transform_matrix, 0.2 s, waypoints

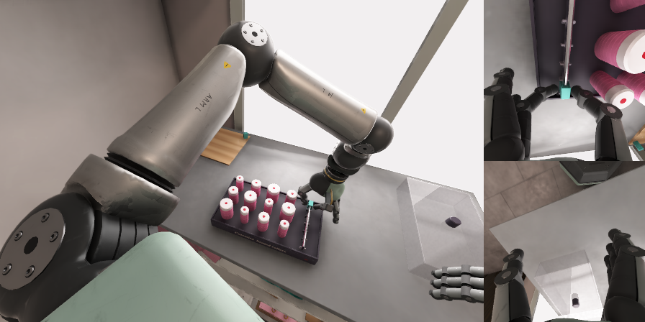R 453 -254 149, 0 0 -100, 0 100 0, 126, tips 0 -75 145, 23 74 147, 0 74 147, -23 74 147. L 529 107 62, -4 14 -99, -31 94 14, 19, tips 0 19 145, 23 -81 144, 0 -17 146, -23 -79 145. Base. Head 40 44. Camera 118 52 589, 55 47 -69, 65 -76 0
right matrix: -1.000 0.001 -0.002 0.453 0.001 1.000 0.000 -0.254 0.002 0.000 -1.000 0.149; gripper: 0.126; thumb: 0.000 -0.075 0.145; index: 0.023 0.074 0.147; middle: 0.000 0.074 0.147; ring: -0.023 0.074 0.147
left matrix: -0.951 -0.305 -0.040 0.529 -0.308 0.941 0.139 0.107 -0.005 0.145 -0.989 0.062; gripper: 0.019; thumb: 0.000 0.019 0.145; index: 0.023 -0.081 0.144; middle: 0.000 -0.017 0.146; ring: -0.023 -0.079 0.145
base: 0.000 0.000 0.000
head: 0.703 0.761

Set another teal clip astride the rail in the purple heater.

right matrix: -1.000 0.001 -0.001 0.453 0.001 1.000 0.000 -0.254 0.001 0.000 -1.000 0.149
left matrix: -0.951 -0.305 -0.041 0.530 -0.308 0.941 0.140 0.107 -0.004 0.145 -0.989 0.066; gripper: 0.021; index: 0.023 -0.094 0.136; middle: 0.000 -0.018 0.146; ring: -0.023 -0.096 0.134
